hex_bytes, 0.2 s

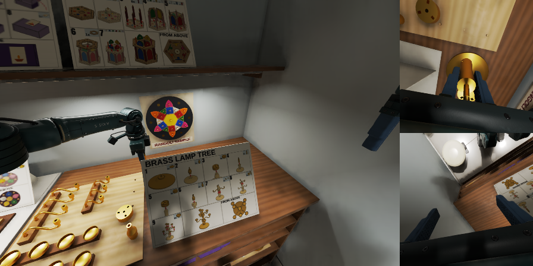R 406 149 222, 0 100 -1, -100 0 2, 110. L -254 397 463, 0 100 0, -32 0 95, 27. Base. Head 1 29. Camera 565, 0 49 87, 100 0 0

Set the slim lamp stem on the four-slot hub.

80080080080080080000063A87E6657F58035B4FE6800800800800800
